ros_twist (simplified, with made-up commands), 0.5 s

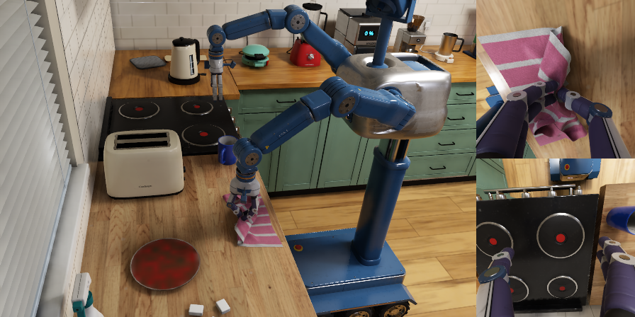R 660 -225 203, 0 0 -100, 0 100 0, 126, tips 0 -75 146, 12 74 147, -12 74 147. L 656 392 46, 0 0 -100, 95 -31 0, 0, tips 0 11 144, 12 -5 145, -12 -5 146. Camera 908 1398 931, -18 -82 -54, -98 19 5

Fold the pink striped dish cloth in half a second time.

right_twist: {linear: {x: 0.000, y: 0.000, z: 0.000}, angular: {x: 0.00, y: 0.00, z: 0.00}}
right_gripper: {position: 0.126}
right_thumb: {thumb_x: 0.000, thumb_y: 0.000, thumb_z: 0.000}
right_index: {index_x: 0.000, index_y: 0.000, index_z: 0.000}
right_middle: {middle_x: 0.000, middle_y: 0.000, middle_z: 0.000}
left_twist: {linear: {x: 0.029, y: -0.024, z: -0.040}, angular: {x: -0.01, y: 0.00, z: 0.35}}
left_gripper: {position: 0.000}
left_thumb: {thumb_x: 0.000, thumb_y: 0.000, thumb_z: 0.000}
left_index: {index_x: 0.000, index_y: 0.002, index_z: -0.001}
left_middle: {middle_x: 0.000, middle_y: 0.000, middle_z: 0.000}
